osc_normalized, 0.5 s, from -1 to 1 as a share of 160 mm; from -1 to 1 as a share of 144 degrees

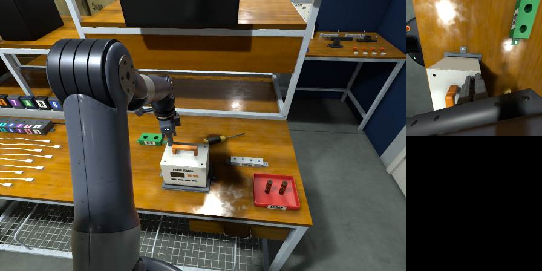R 541 19 148, 0 -1 -100, 94 35 -1, 8. Base. Camera -9 -187 710, 72 11 -68, 13 -99 -3

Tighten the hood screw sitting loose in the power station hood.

[-0.004, -0.005, 0.000, -0.005, -0.001, -0.444, 1.00, 0.000, 0.000, 0.000]
